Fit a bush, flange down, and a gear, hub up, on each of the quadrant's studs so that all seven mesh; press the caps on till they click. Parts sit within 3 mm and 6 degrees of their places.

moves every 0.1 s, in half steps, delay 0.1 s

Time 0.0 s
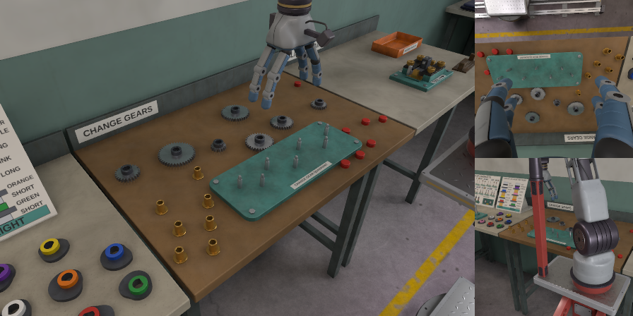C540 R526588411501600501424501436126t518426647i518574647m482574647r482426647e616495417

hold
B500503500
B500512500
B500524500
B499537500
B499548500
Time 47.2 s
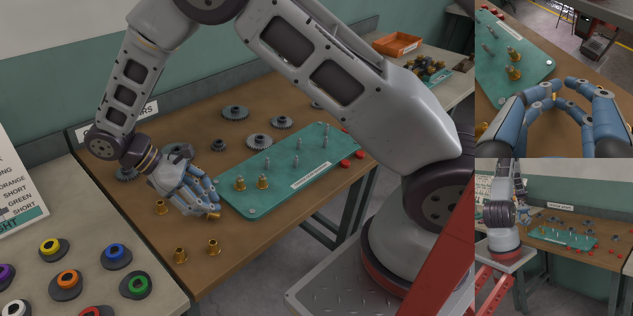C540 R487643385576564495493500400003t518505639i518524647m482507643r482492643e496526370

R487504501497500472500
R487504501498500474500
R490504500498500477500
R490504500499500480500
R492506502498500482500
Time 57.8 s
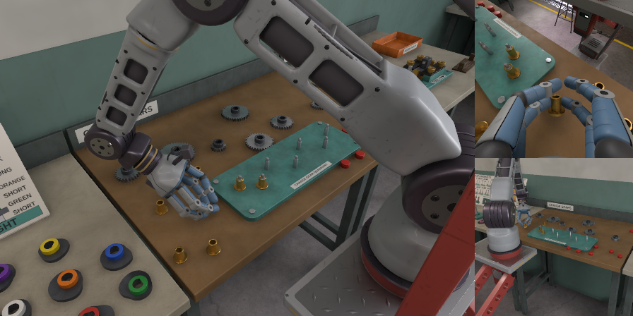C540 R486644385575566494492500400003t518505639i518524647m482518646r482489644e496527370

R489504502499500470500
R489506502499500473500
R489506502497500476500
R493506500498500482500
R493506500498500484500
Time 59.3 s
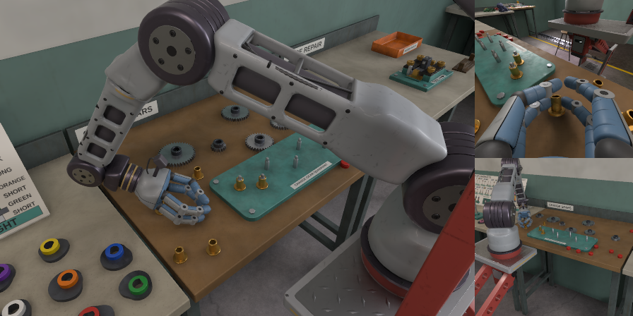C540 R483647386591541492491500400003t518505639i518524647m482518646r482488643e484548372

Rr500497499
Rm500504500r500497500
Rm500504501r500494502
Rr500493502
Rm500502501r500493502
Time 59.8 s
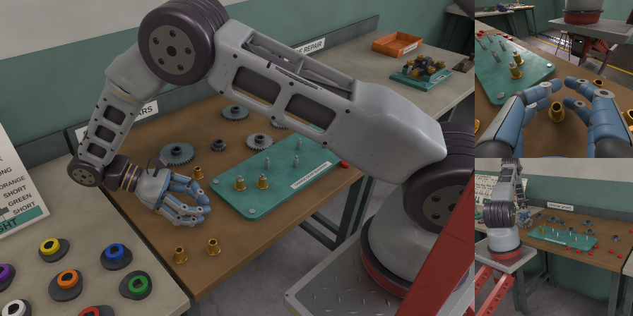C540 R483647386591541492491500400003t518505639i518524647m482524645r482482644e484548372

hold
Rm500500501
Rr500498502
Rr500499501
Rr500499501
R500498500t500482506i500494500m500493500r500506500
R500492500t500474507i500496500m500496500r500504500
R500484500
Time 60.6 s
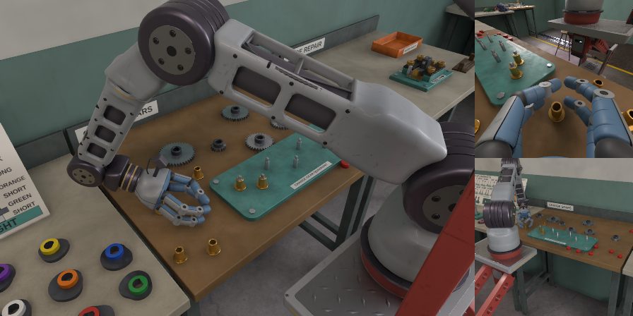C540 R483647386591541492491500400006t518501641i518523647m482523647r482477647e484548372

R502482501501500506500
R502482501501500513500
R500482500502502518500
R500484500503502521500
R500486500502504526500
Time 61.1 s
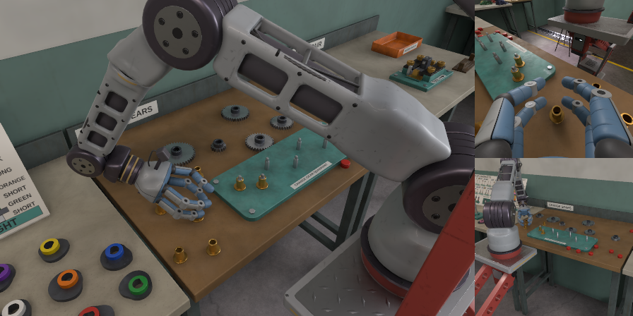C540 R483643386588548492491500400025t518480646i518520647m482520647r482479646e487541371

R499488502503504528500
R498490503503506531500
R497492501505508535500
R497494501506510538500
R496496502506510538500
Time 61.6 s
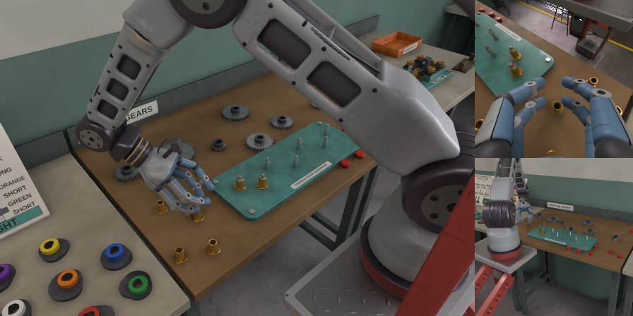C540 R482641386572569490486500401025t518480646i518520647m482520647r482479646e496526371

R495498504506510538500
R494498501509510537500
R494500501509512537500
R494502501509514537500
R493504503510514536500
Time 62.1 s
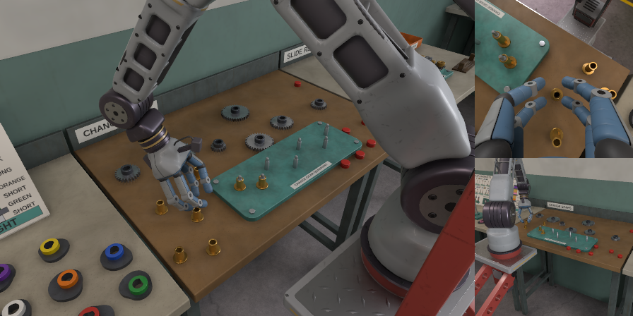C540 R480641386545589490477500403025t518480646i518520647m482520647r482479646e509512370

R491506499511512534500
R490508500510512531500
R493506500509512530500
R494508501508512527500
R493508500509510523500
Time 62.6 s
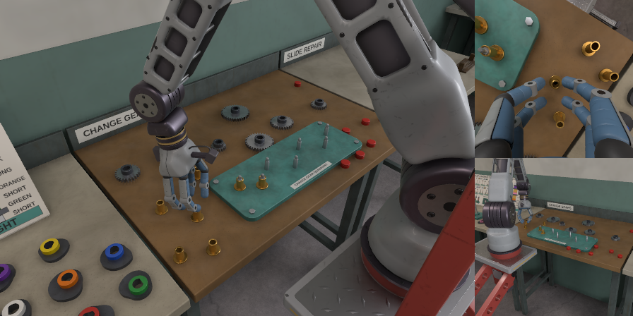C540 R477643386516599494466500406025t518480646i518520647m482520647r482479646e519504368

R493508500509508518500
R496506499507506514500
R498504499503504509500
hold
hold
